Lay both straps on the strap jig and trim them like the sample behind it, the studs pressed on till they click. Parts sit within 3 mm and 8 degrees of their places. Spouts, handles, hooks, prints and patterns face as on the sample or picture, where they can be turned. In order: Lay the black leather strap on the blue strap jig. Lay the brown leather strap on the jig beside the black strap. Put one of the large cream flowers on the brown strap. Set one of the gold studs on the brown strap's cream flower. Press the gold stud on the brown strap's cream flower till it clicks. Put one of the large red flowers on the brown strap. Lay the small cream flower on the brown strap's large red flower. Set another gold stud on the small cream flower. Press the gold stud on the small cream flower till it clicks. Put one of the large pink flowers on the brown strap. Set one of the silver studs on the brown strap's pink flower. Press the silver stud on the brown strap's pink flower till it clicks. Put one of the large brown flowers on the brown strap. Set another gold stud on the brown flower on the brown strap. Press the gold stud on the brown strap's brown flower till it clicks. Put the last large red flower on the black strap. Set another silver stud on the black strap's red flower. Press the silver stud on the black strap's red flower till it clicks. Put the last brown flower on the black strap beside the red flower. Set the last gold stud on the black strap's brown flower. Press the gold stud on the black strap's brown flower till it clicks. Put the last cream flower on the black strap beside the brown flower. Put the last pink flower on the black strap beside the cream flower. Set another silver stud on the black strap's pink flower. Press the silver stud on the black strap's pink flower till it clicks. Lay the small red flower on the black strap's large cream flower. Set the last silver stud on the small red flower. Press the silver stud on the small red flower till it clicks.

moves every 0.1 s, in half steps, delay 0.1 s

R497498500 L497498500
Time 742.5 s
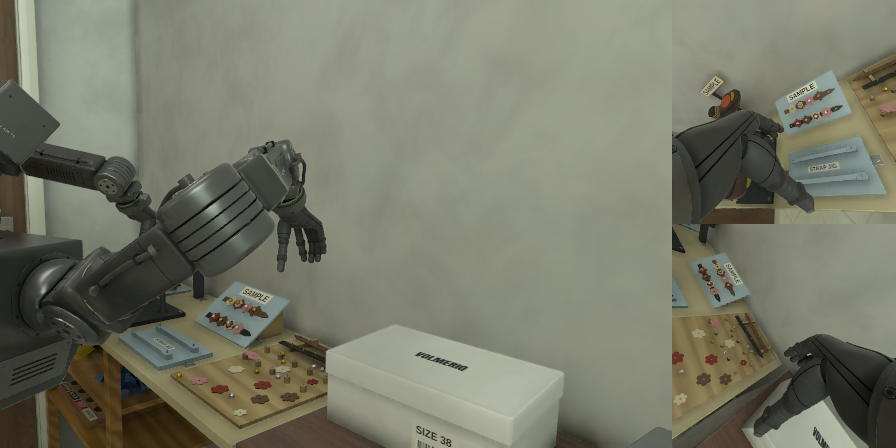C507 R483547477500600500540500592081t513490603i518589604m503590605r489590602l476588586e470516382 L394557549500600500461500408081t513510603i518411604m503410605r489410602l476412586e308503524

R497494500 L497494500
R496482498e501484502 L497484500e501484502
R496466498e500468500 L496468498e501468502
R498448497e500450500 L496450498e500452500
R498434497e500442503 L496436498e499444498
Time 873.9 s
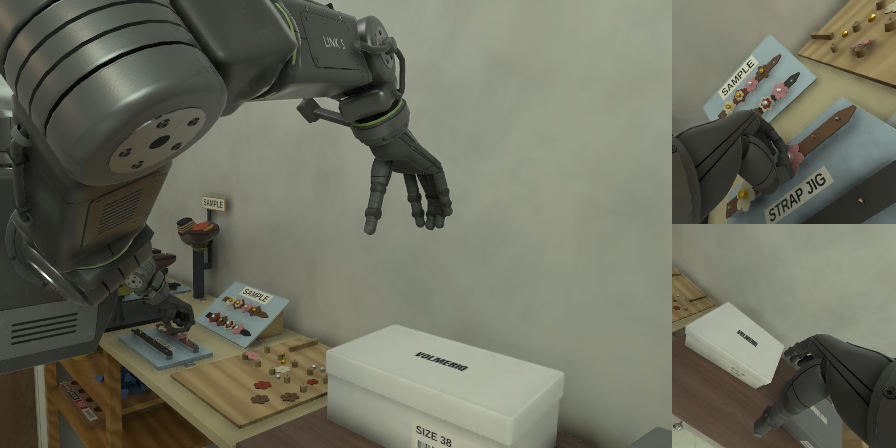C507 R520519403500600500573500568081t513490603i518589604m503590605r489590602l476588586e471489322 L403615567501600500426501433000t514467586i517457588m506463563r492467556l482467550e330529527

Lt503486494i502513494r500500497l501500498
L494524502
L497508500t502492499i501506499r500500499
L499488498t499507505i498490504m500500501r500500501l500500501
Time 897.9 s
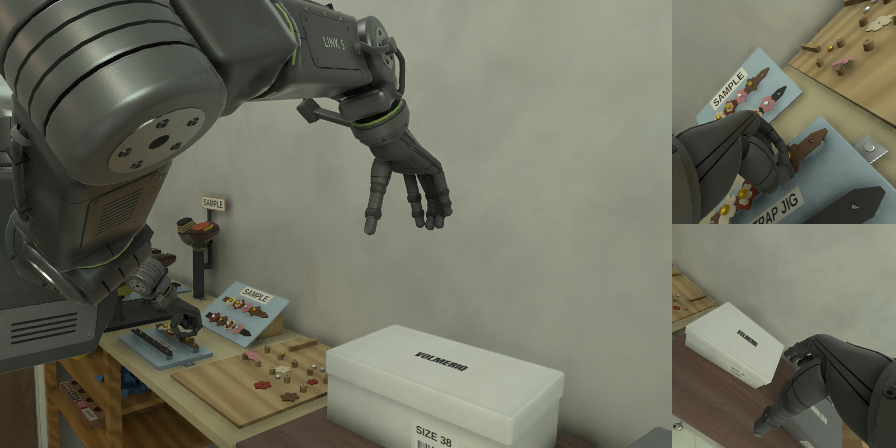C507 R520519403500600500573500568081t513490603i518589604m503590605r489590602l476588586e471489322 L410615560501600501426501433000t514466587i516457589m506463555r492466551l482466545e333529528

Lr500499498
Lm500499499r500499498
Lm500499499l500499499
Lr500499499
hold
Lr500499499
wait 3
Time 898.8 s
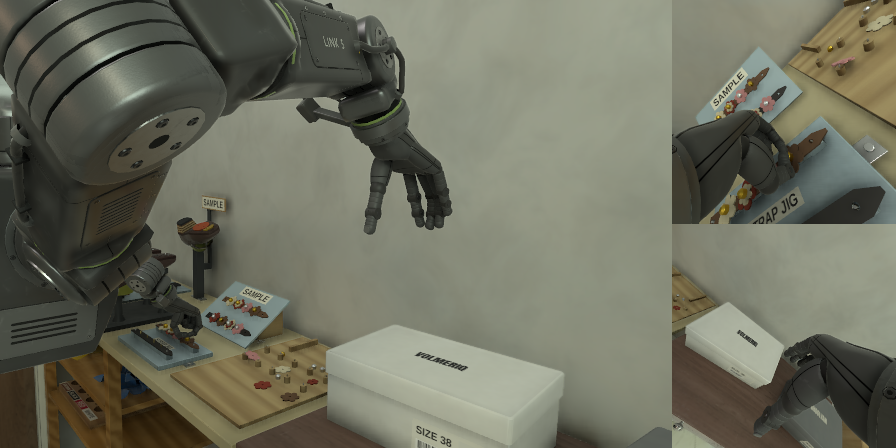C507 R520519403500600500573500568081t513490603i518589604m503590605r489590602l476588586e471489322 L410615560501600501426501433000t514466587i516457589m506462553r492464547l482465543e333529528

L494530502
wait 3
Lt500504503i499498503m500500502r500500502l501501501
Lt501500503i500501503m500501509r500502508l501503507
Lr500502508
hold
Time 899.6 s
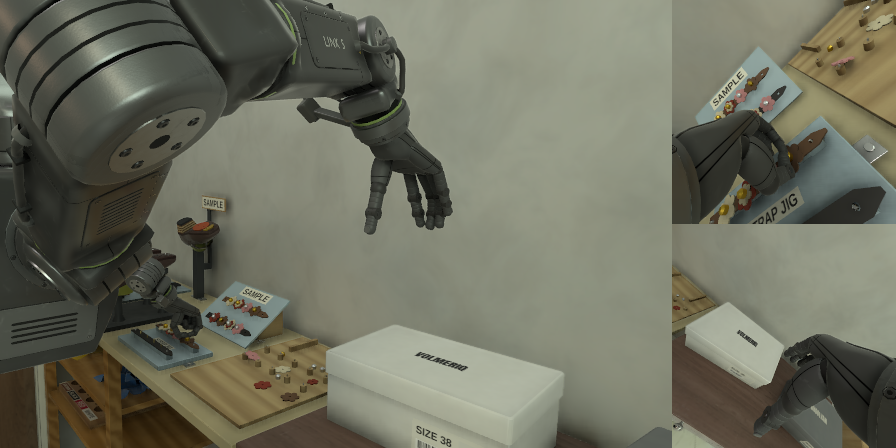C507 R520519403500600500573500568081t513490603i518589604m503590605r489590602l476588586e471489322 L410615560501600501426501433000t514467587i517457588m506463558r492466551l482467546e333529528

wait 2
Lt501504503i499497503
Lt501497500i500503500m500500499r500500499l500499499
Lt502490496i501509496m500500497r500500497l500500498
Lt503486494i502513494
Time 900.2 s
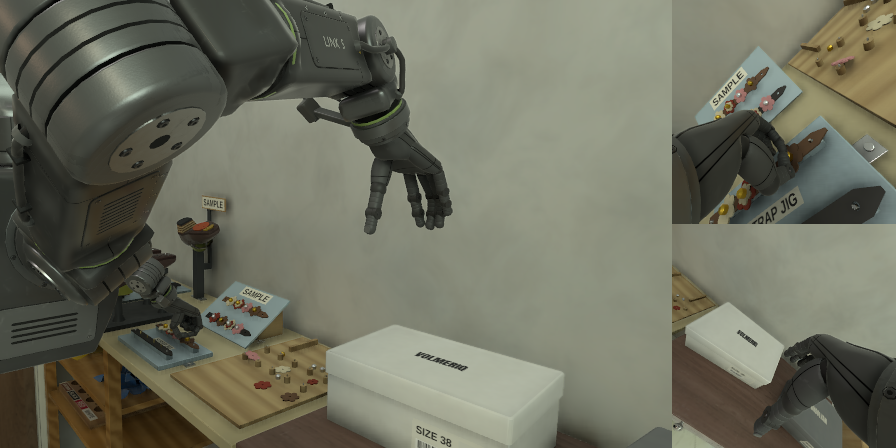C507 R520519403500600500573500568081t513490603i518589604m503590605r489590602l476588586e471489322 L410615560501600501426501433000t514467586i517457587m506463562r492466555l482468550e333529528

Ll501500498
L496512501t502490497i501509497
L497492500t500503504i499495503m500500501r500500501l500500501
L499474498t498517506i497481505m500500503r500500502l500500502
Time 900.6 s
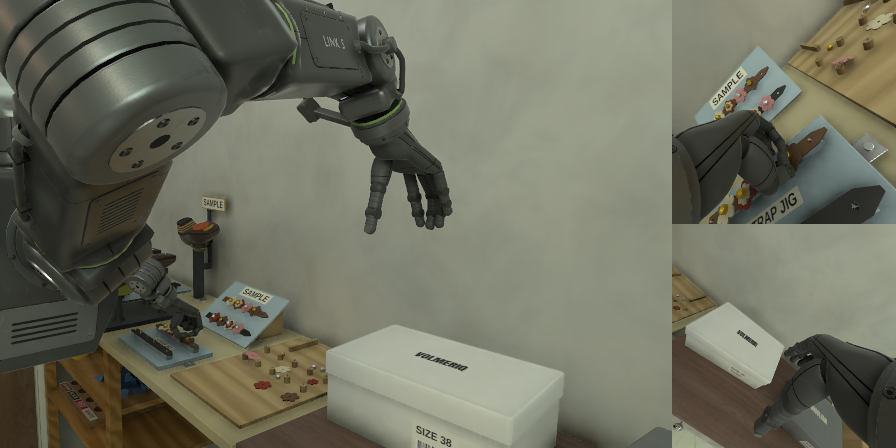C507 R520519403500600500573500568081t513490603i518589604m503590605r489590602l476588586e471489322 L410615560500600501426501433000t514466586i517457587m506463559r492466552l483467547e333529528

L500456500t499522504i497477504r500500503
L515450484500506500500t498521502i497480502r500500502
L538456460500518500500t500511500l500500501
L564472436500530500500t500504500
